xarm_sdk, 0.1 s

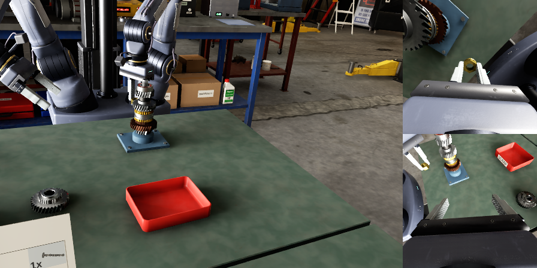R 442 -263 971, 26 72 -64, 94 -34 0, 105. L 327 17 904, 0 0 -100, -85 -52 0, 29. Base. Camera 1486 -346 1362, -79 43 -43, 43 90 10
right.set_servo_cartesian([442.4, -263.2, 970.7, 179.9, -50.2, 70.1])
right.set_gripper_position(811)
left.set_servo_cartesian([327.3, 16.7, 904.3, 179.9, 0.1, -58.3])
left.set_gripper_position(226)
base.move(0.0, 0.0, 0.0)

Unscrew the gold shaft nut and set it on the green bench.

right.set_servo_cartesian([442.5, -263.1, 970.7, 179.9, -50.2, 70.1])
left.set_servo_cartesian([326.8, 16.4, 853.8, 179.9, -0.1, -58.3])
left.set_gripper_position(2)
base.move(-0.1, -0.1, 0.0)
